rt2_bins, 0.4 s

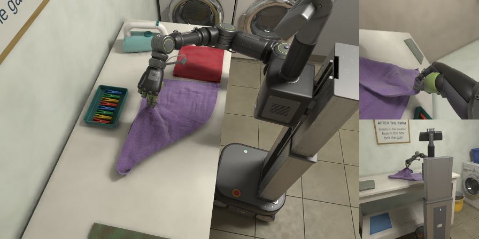R 502 160 767, 18 24 -96, -14 97 21, 1, tips 17 45 113, 25 67 113, 7 57 117, -12 48 55, -26 45 51. Camera 191 685 1560, 20 -51 -84, -95 -32 -3

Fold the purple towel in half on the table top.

0 136 56 117 148 139 133 255 128 128 128 128 128 128 128 128 128 128 128 128 128 128 128
